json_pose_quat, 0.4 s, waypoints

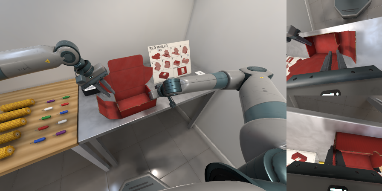R 590 -204 48, 61 11 -79, -18 98 0, 9. L 572 52 155, 9 -37 -93, -17 91 -38, 20. Base. Camera 135 -22 532, 69 -18 -70, -26 -97 0
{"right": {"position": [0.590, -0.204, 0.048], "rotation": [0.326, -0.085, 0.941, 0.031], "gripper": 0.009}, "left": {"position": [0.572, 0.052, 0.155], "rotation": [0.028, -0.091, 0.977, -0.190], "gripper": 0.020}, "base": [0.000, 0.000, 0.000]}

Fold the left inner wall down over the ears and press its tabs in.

{"right": {"rotation": [0.324, -0.086, 0.942, 0.027], "gripper": 0.007}, "left": {"position": [0.549, 0.147, 0.134], "rotation": [0.029, -0.087, 0.943, -0.321]}}
